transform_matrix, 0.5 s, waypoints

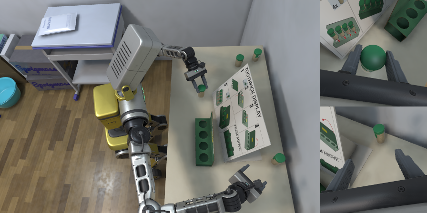R 489 -470 191, 74 36 -57, 44 -90 0, 79. L 426 41 119, 20 -71 -67, -96 -27 0, 44. Base. Camera 172 -577 1172, 0 48 -88, 97 -21 -11
right matrix: 0.515 0.439 0.736 0.489 0.251 -0.899 0.360 -0.470 0.819 0.000 -0.573 0.191; gripper: 0.079
left matrix: 0.182 -0.964 0.196 0.426 -0.647 -0.267 -0.714 0.041 0.741 0.004 -0.672 0.119; gripper: 0.044
base: 0.000 0.000 0.000

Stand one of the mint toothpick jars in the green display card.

right matrix: 0.515 0.439 0.736 0.489 0.251 -0.899 0.360 -0.471 0.819 0.000 -0.573 0.190
left matrix: 0.413 -0.790 0.453 0.407 -0.532 -0.613 -0.584 -0.027 0.739 0.000 -0.674 0.182; gripper: 0.034
